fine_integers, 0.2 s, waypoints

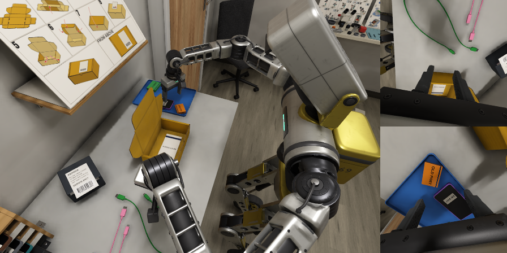R 562 -257 92, 7 -3 -100, 51 86 1, 83. L 438 254 179, 17 -20 -96, 98 1 17, 41. Base. Camera 301 491 770, 14 -64 -75, -96 -26 5
56210,-25745,9248,8066,29535,-163,8312,43790,25428,17907,20431,20223,-278,4053,0,0,0

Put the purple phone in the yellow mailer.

63313,-27405,6094,457,30084,32,8312,43870,25439,17862,20435,20224,-288,4053,-68,3,-2
